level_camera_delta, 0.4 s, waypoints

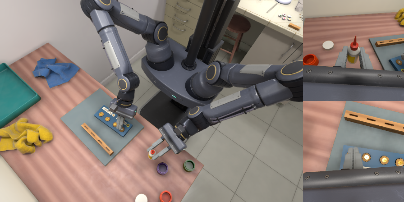R -103 776 318, -20 85 -49, -93 0 37, 0. L 44 704 180, -76 44 -48, -54 0 84, 26. Base. Camera 841, 5 86 50, 100 -5 0

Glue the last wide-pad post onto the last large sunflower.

R509502498500506500503 L500500500500500500497 B500500500
